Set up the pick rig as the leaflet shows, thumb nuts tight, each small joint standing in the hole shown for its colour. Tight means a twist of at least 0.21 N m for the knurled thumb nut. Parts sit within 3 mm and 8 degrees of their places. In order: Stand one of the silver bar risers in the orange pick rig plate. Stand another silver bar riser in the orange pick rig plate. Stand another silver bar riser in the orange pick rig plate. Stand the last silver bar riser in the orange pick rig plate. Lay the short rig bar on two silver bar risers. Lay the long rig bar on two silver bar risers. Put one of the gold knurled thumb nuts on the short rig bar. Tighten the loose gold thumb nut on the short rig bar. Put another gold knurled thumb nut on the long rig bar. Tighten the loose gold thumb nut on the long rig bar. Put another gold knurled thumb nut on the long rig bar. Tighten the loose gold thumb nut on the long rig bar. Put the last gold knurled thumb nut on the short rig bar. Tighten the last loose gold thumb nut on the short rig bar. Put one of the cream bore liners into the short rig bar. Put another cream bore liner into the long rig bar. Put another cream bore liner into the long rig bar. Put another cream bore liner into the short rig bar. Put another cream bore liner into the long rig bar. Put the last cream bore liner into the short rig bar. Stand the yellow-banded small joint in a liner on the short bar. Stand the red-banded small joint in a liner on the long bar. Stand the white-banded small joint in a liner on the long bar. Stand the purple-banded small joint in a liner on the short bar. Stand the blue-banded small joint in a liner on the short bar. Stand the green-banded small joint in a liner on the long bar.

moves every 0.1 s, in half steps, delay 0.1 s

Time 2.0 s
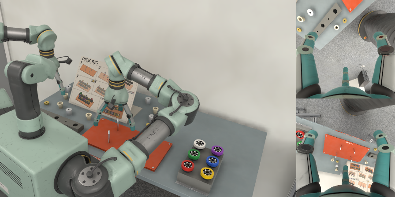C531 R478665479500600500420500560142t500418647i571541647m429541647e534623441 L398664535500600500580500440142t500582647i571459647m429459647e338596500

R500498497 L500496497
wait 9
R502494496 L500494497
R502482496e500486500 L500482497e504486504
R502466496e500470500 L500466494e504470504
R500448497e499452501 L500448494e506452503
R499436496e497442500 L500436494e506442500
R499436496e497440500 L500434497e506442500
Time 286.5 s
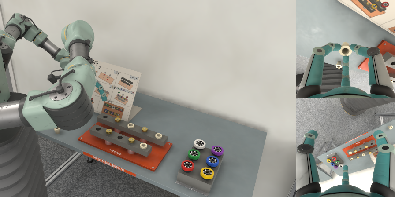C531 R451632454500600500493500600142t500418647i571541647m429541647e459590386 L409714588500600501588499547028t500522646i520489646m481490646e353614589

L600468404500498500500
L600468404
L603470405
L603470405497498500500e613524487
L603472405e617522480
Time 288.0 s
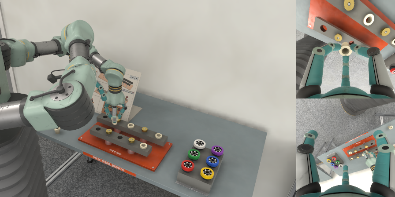C531 R451632454500600500493500600142t500418647i571541647m429541647e459590386 L475701528500600500582500557028t500522646i520489646m481490646e420628567

L512532486
L503516494
hold
L496498498500500500500
hold
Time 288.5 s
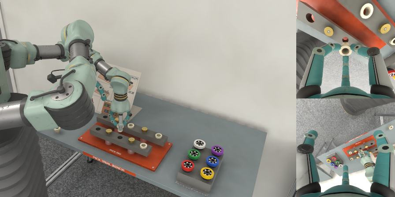C531 R451632454500600500493500600142t500418647i571541647m429541647e459590387 L478706525501600500580499560028t500522646i520489646m481490646e422631565

hold
L499496499
L499496499
hold
hold
hold
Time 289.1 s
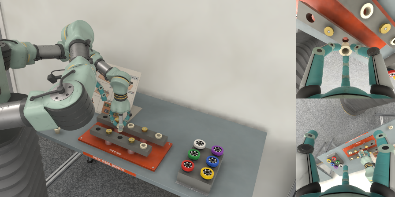C531 R451632454500600500493500600142t500418647i571541647m429541647e459590387 L478706525500600500580500560028t500522646i520489646m481490646e422631565

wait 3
L496496498
hold
Lt500489495i487506495m513509494
hold
hold
L499508499
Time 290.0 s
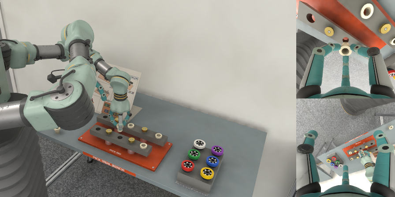C531 R451632454500600500493500600142t500418647i571541647m429541647e459590387 L478706526501600500580500560028t500522646i519488646m481490647e422630565

L497522497
L499536496
L499538496
L497536497
L497528497
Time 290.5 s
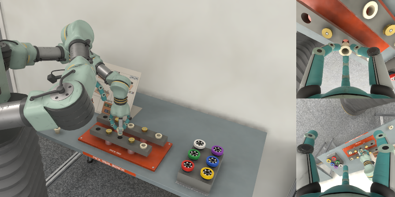C531 R451632454500600500493500600142t500418647i571541647m429541647e459590387 L478713525500600500580500560028t500522646i519488646m481490647e422634564

L497522497
L497518497
L499516499i487508494
L499514499
L499510499
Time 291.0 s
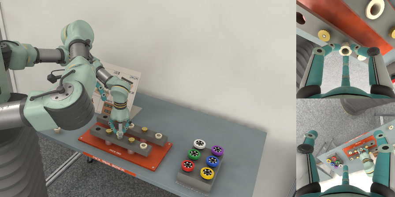C531 R451632454500600500493500600142t500418647i571541647m429541647e459590387 L478717525500600500580500560028t500522646i519489646m481490647e422637563

hold
hold
hold
L497504497
L497510497
L497514497t500490496m514508493
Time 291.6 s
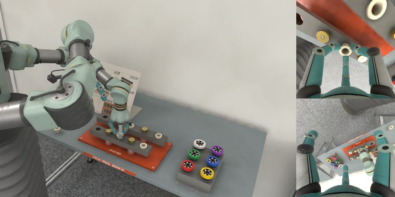C531 R451632454500600500493500600142t500418647i571541647m429541647e459590387 L478719525500600500580500560028t500522646i519489646m481490647e422638563

L499510499t500492497i490506496m511506495
Lt500497499i497502499m504502499
L497502500t500501500i500499500m499500500
Lt500502500i502499500m498499500
L496494498t500503500i502498500m497499500
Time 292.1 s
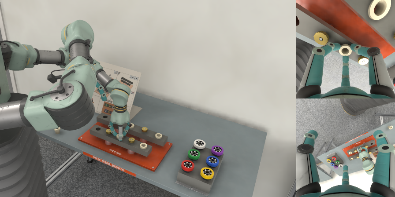C531 R451632454500600500493500600142t500418647i571541647m429541647e459590387 L478721525501600500580500560031t500524646i521488647m480489647e422639562

L494476500t500504500i504498500m496498500
L487454506m496498500
L464444532t500508500i507496500m492495500
L436450558m494496500
L412470582
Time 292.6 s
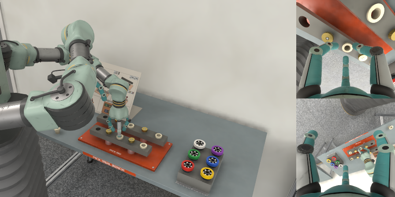C531 R451632454500600500493500600142t500418647i571541647m429541647e459590387 L475715528501600500580499560044t500530646i526485647m474485647e420636565

L401488590500498500500t500502500
L397500595t500501500
L396504594
L397504595501496501500
L396504594
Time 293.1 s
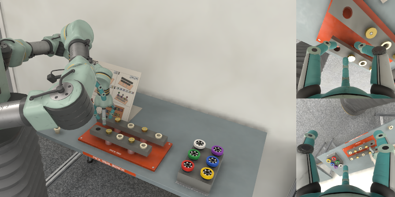C531 R451632454500600500493500600142t500418647i571541647m429541647e459590387 L454713548501600500579499561051t500534646i529483647m471483647e399631580

L397504595500496500500
L397504595500498500500
L397504595500496500500
L397504595
L397504595500496500500
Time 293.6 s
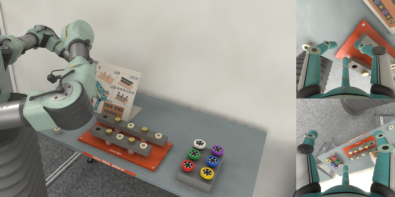C531 R451632454500600500493500600142t500418647i571541647m429541647e459590386 L430715571501600500577499564051t500534646i529483647m471483647e370622589

L397504595
L396504594500496500500
L397504595
L397504595500496500500
L397504595e445472496
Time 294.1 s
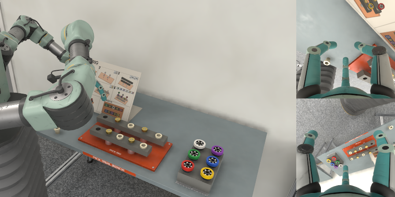C531 R451632454500600500493500600142t500418647i571541647m429541647e459590386 L408717592501600500576499565051t500534646i529483647m471483647e353613589

L397504595500496500500e452482495
L397504595
L397504595500496500500
L397504595
L404504600501496501500
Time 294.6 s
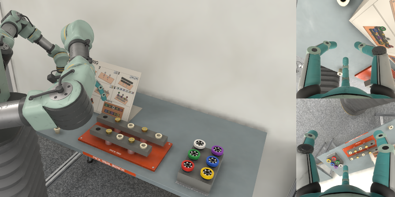C531 R451632454500600500493500600142t500418647i571541647m429541647e459590386 L386718613501600499574500567051t500534646i529483647m471483647e344609588

L418504606
L464504606
L509506600
L537518571501500499500
L535528544
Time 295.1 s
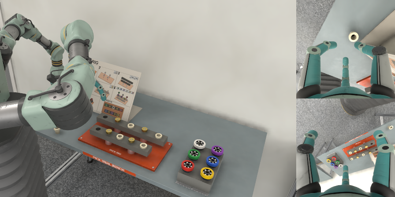C531 R451632454500600500493500600142t500418647i571541647m429541647e459590386 L379721636500600499573500568051t500534646i529483647m471483647e352615589

L520524517
hold
hold
hold
hold
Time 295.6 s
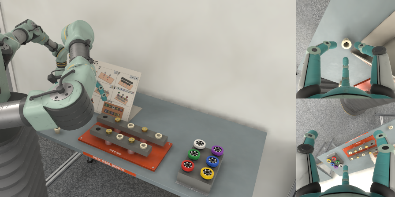C531 R451632454500600500493500600142t500418647i571541647m429541647e459590386 L382724638500600500573500568051t500534646i529483647m471483647e358619589

hold
hold
hold
L500510497t500501500i501499500m499499500
L500524497
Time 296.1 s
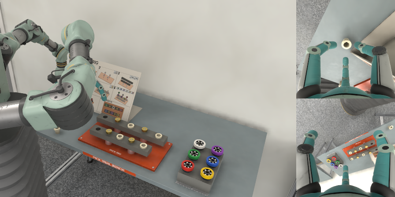C531 R451632454500600500493500600142t500418647i571541647m429541647e459590386 L382725638500600500573500568052t500534646i530483647m471483647e358619589

L500538497
L500542497t500496500i496503500m505503500
L499538496t500488500i489507500m511507500
L499530496m511507500
L497516497t500489500i490506499m507504499
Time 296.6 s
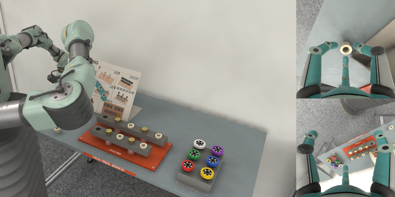C531 R451632454500600500493500600142t500418647i571541647m429541647e459590386 L382733638500600500573500568035t500525647i523487647m478487647e365626589

L499506496t500497499i494503498m506503498
Lt500493497i490505495m510506495
Lt500490495i486508493m515509493
hold
Li488507494m514507494
hold
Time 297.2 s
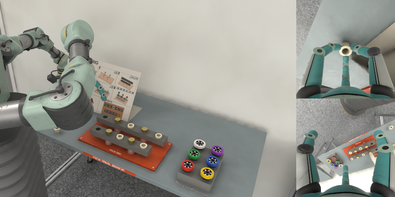C531 R451632454500600500493500600142t500418647i571541647m429541647e459590386 L382735638500600500573500568028t500522646i519489646m481490646e366627588

hold
hold
L497492497
L497474497
L497452494
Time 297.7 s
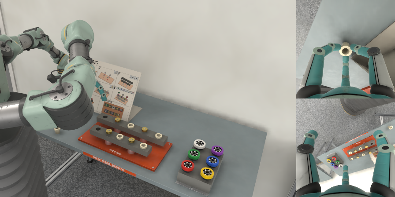C531 R451632454500600500493500600142t500418647i571541647m429541647e459590386 L382734638500600500573500568028t500522646i519489646m481489646e366627589

L498426480499500501500
L501414459
L519412437500502500500
L541422420500506500500
L567438413500508500500
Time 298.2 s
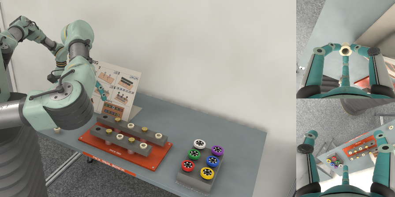C531 R451632454500600500493500600142t500418647i571541647m429541647e459590386 L385718629500600500574500568028t500522646i519489646m481489646e349613589

L584454411500510500500
L592466414500512500500
L595470414500514500500
L595470414500516500500
L594470413500518500500
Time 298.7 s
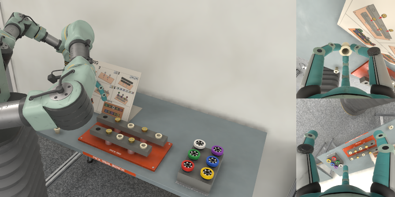C531 R451632454500600500493500600142t500418647i571541647m429541647e459590386 L403711613500600500579500562028t500522646i519489646m481489646e349611589

L594468413500518500500
L594466413500520500500
L595464414500522500500
L593464416499522499500
L595466414499524499500
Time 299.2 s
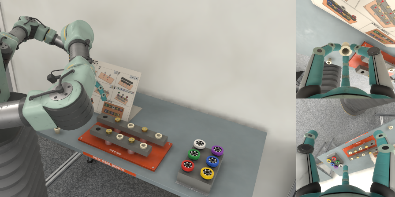C531 R451632454500600500493500600142t500418647i571541647m429541647e459590386 L426703593500600500588500548028t500522646i519489646m481489646e361616590

L592468414500524500500
L592472411500524500500e592522492
L594478413500524500500
L589494417500522500500
L582512423500518500500
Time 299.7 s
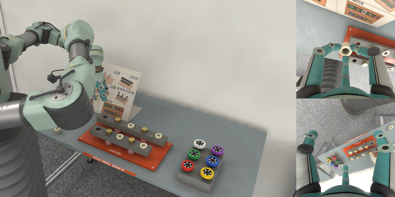C531 R451632454500600500493500600142t500418647i571541647m429541647e459590386 L447699575500600500595500531028t500522646i519489646m481489646e379621588

L557530443500512500500
L533538465
L511532485
Lt500490496i488507494m513508494
hold
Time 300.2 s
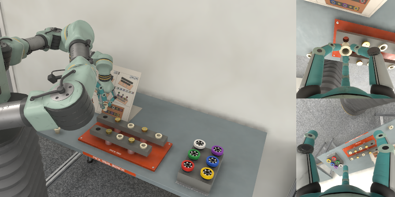C531 R451632454500600500493500600142t500418647i571541647m429541647e459590386 L455706567500600500597500526028t500522646i519489646m481489646e389625585

hold
hold
hold
hold
L499496499
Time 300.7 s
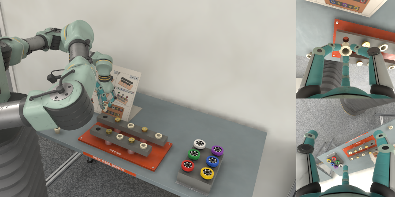C531 R451632454500600500493500600142t500418647i571541647m429541647e459590386 L455706567500600500596500526027t500522646i519489646m481490646e389625585

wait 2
L499508499
L500522497
L500536497
L497540497
L499536499
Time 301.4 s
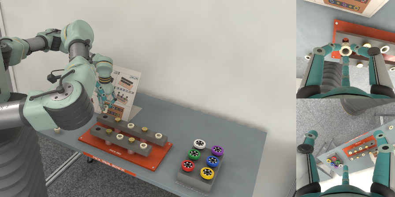C531 R451632454500600500493500600142t500418647i571541647m429541647e459590386 L455710567500600500596500526027t500522646i519489646m481490646e391627584

L497530497
L497522497
L497518497
L499514499
L499514499
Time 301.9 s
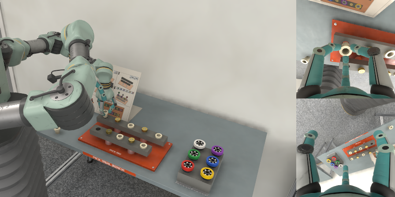C531 R451632454500600500493500600142t500418647i571541647m429541647e459590386 L455716567500600500597500526027t500522646i519489646m481490646e392630583

hold
hold
hold
hold
L497506497
L497514497
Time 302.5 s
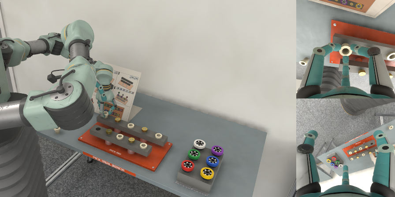C531 R451632454500600500493500600142t500418647i571541647m429541647e459590386 L455719567500600500596500526028t500522646i519489646m481490646e392631583

L497516497
L499510499t500492497i491506496m510506496
L499504499t500497499i497502499m503502499
L499502499t500501500i501500500m499500500
Lt500502500i502499500m498499500
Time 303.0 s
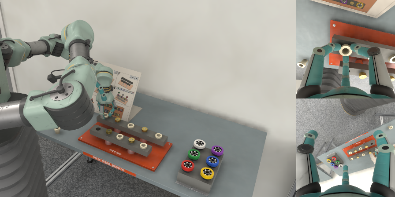C531 R451632454500600500493500600142t500418647i571541647m429541647e459590386 L455722567500600500596500526029t500523646i520489646m481489646e393632582

L497494497t500503500i503498500m497498500
L497476497t500504500i503498500m496498500
L492454497500504500500
L468434491500522500500t500505500i504497500m495497500
L436430483500544500500i504497500
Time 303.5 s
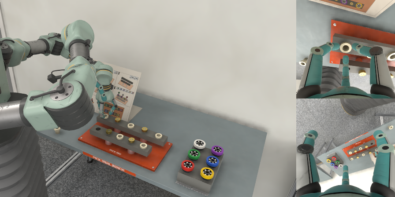C531 R451632454500600500493500600142t500418647i571541647m429541647e459590386 L455717567500600500597500525038t500527646i523487646m477487646e392631583

L401444474500564500500t500503500
L378466467500574500500
L367488464500578500500m499499500
L366500462500580500500
L369506462499580501500
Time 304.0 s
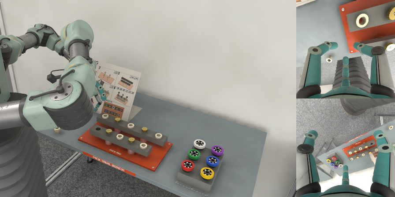C531 R451632454500600500493500600142t500418647i571541647m429541647e459590386 L432709561501600500597499477046t500531646i527484646m473485647e375623588

L369508462500580503500
L369512462499580501500
L369520465500582500500
L380536468500578500500
L399552472500568500500
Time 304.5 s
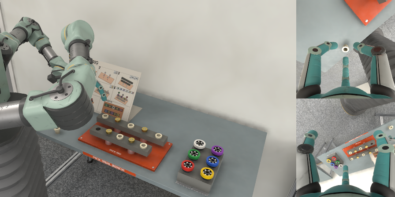C531 R451632454500600500493500600142t500418647i571541647m429541647e459590386 L405712554500600500566500425046t500531646i527484646m473484647e358616590

L434562481499546501500
L467558490
L492540497
hold
hold
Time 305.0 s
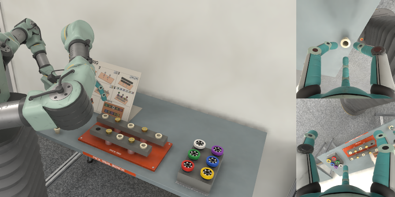C531 R451632454500600500493500600142t500418647i571541647m429541647e459590386 L394724551500600500544500410046t500531646i527484646m473484647e358618589

hold
hold
hold
hold
hold
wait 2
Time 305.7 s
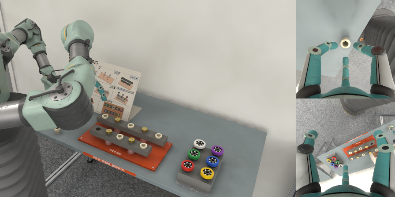C531 R451632454500600500493500600142t500418647i571541647m429541647e459590386 L394724551500600500544500410046t500531646i527484646m473484647e358618589

hold
L499498499
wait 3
L497512497
L497526497
L497540497
L499544499t500497500i497502500m504502500
L499540499t500489500i490506500m510506500
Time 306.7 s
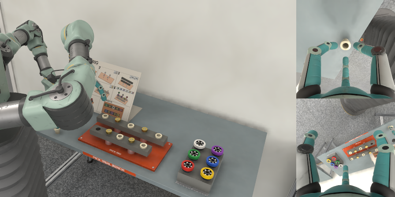C531 R451632454500600500493500600142t500418647i571541647m429541647e459590386 L394729551500600499544500410046t500531646i527484646m473484647e361622589

L497532497m510506500
L499518499t500498500i496502499m504502499
L497506497t500495497i493504496m508505496
Lt500492496i488507494m513507494
Lt500490496m513507494
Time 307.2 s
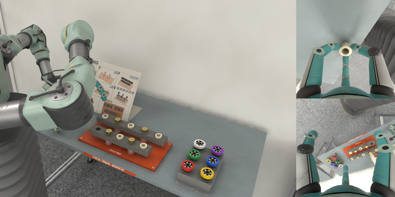C531 R451632454500600500493500600142t500418647i571541647m429541647e459590386 L394735551500600500544500410030t500523646i520489646m480489646e363625589

Li488507495
L499494499
L499476499
L503454497
L522432494
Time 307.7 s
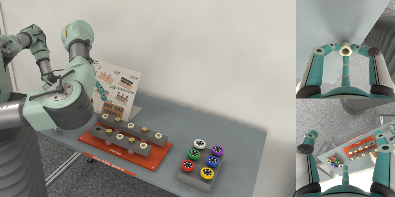C531 R451632454500600500493500600142t500418647i571541647m429541647e459590386 L394733551500600500544500410028t500522645i519489646m480489646e362623589

L547420487
L575416481
L592420476
L603426474e558510499
L609430474500498500500
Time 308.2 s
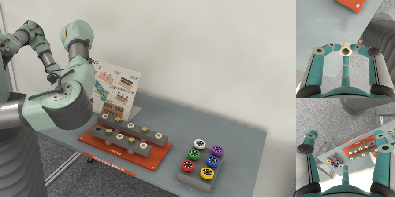C531 R451632454500600500493500600142t500418647i571541647m429541647e459590386 L407717548500600500545500410028t500522645i519489646m480489646e365621589

L612434474
L612438474
L613444473
L616450473
L613466473501502499500
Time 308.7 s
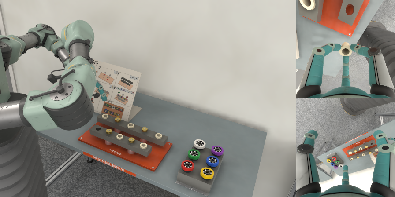C531 R451632454500600500493500600142t500418647i571541647m429541647e459590386 L432704543500600499545500411028t500522645i519489646m480489646e383623587

L605486476501504499500
L575514481501502499500
L542530489
L513528496
L501514499501498499500
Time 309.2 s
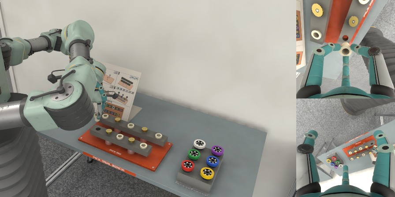C531 R451632454500600500493500600142t500418647i571541647m429541647e459590386 L450705540500600500544500410028t500522645i519489646m480489646e396627582

hold
hold
hold
hold
hold
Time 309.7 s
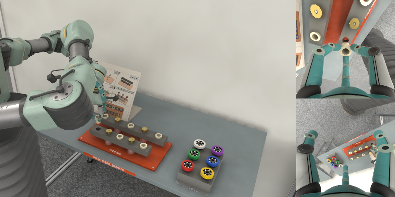C531 R451632454500600500493500600142t500418647i571541647m429541647e459590386 L450706540500600500545500411028t500522645i519489646m480489646e397627582

hold
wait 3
L496496498
hold
hold
L497496497
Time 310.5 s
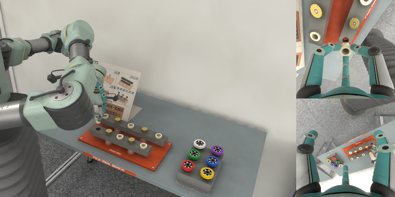C531 R451632454500600500493500600142t500418647i571541647m429541647e459590386 L449706540500600500545500411028t500522645i519489646m480489646e397627582

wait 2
L497510497
L497522497
L496536498
L497538500
L497536500
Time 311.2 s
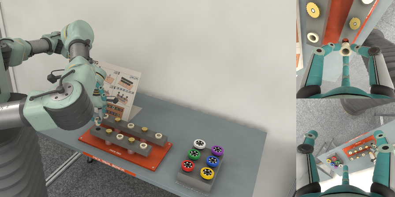C531 R451632454500600500493500600142t500418647i571541647m429541647e459590386 L449710540500600500545500411028t500522645i519489646m480489646e397628581

L499530499
L497524497
L497518497
L497516497
L499514499
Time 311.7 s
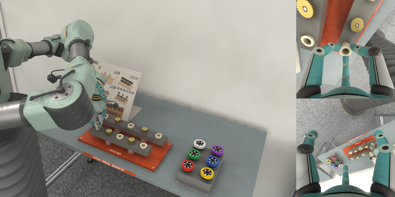C531 R451632454500600500493500600142t500418647i571541647m429541647e459590386 L449717540500600500545500411028t500522645i519489646m480489646e398632580

L497510497
hold
hold
hold
L499504499
L499510499
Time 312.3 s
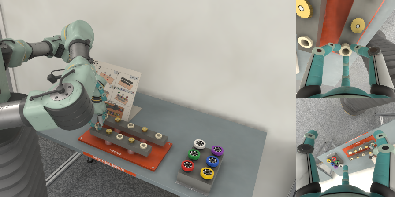C531 R451632454500600500493500600142t500418647i571541647m429541647e459590386 L449719540500600500545500411028t500522645i519489646m480489646e398633580

L499514499
L499510499t500493498i492505497m510504496
L499506499t500498499i497502499m503502499
L497502497t500501500i501500500m499500500
Lt500502500i501499500m498499500
